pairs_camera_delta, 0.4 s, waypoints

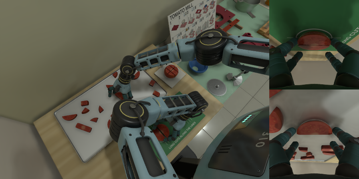R -84 48 725, -27 67 69, 79 56 -24, 78, tips 19 -47 131, 19 47 131, -19 47 131, -19 -47 131. L 131 201 646, -48 69 55, 64 70 -32, 67, tips 18 41 131, 19 -42 131, -19 -36 131, -19 36 131. Base. Camera 1554, 2 -43 -90

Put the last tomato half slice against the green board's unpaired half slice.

R: position x=+1 y=+1 z=+0 rotation rx=+0.0 ry=-0.2 rz=-0.4 grip=-11 thumb thumb_x=+0 thumb_y=+4 thumb_z=+0 index index_x=+0 index_y=-6 index_z=+0 middle middle_x=+0 middle_y=-5 middle_z=+0 ring ring_x=+0 ring_y=+5 ring_z=+0 | L: position x=+0 y=+0 z=+0 grip=-1 thumb thumb_x=+0 thumb_y=+1 thumb_z=+0 index index_x=+0 index_y=-2 index_z=+0 middle middle_x=+0 middle_y=-1 middle_z=+0 ring ring_x=+0 ring_y=+1 ring_z=+0 | base forward=+0 left=+0 turn_left=+0.0
